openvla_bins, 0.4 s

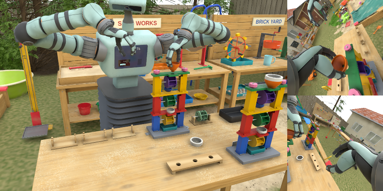R -59 -166 857, 35 86 37, 73 0 -69, 38, tips 12 14 104, 18 65 105, 3 65 105. L 136 -147 999, -1 93 37, 66 -27 70, 50, tips 12 -7 105, 18 -70 105, 3 -69 105. Base. Camera 594, 1 -93 -37

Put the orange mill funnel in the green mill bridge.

128 128 128 128 128 128 122 128 128 128 128 128 128 128 128 128 128 134 131 127 129 126 112 129 128 128 127 128 129 128 128 128 128 128 128
